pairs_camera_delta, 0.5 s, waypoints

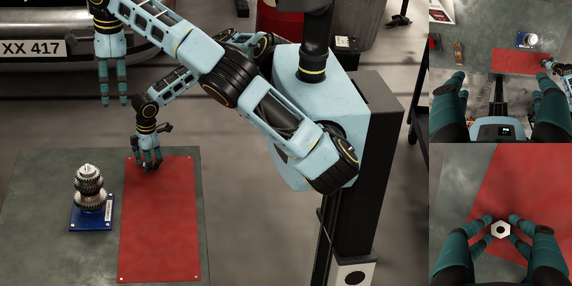R -213 66 2035, -2 81 59, 54 51 -67, 25, tips 18 -21 131, 19 21 131, -19 21 131, -19 -21 131. L -220 -128 1383, -3 81 59, -16 -59 79, 112, tips 19 66 131, 19 -66 131, -19 -66 131, -19 66 131. Base. Camera 1278, 3 -81 -59

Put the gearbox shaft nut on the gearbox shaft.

R: position x=+0 y=+1 z=+1 rotation rx=+0.1 ry=-0.1 rz=+0.1 grip=-12 thumb thumb_x=+0 thumb_y=+6 thumb_z=+0 index index_x=+0 index_y=-6 index_z=+0 middle middle_x=+0 middle_y=-5 middle_z=+0 ring ring_x=+0 ring_y=+5 ring_z=+0 | L: position x=+0 y=+0 z=+0 rotation rx=+0.1 ry=-0.1 rz=+0.1 | base forward=+0 left=+0 turn_left=+0.0
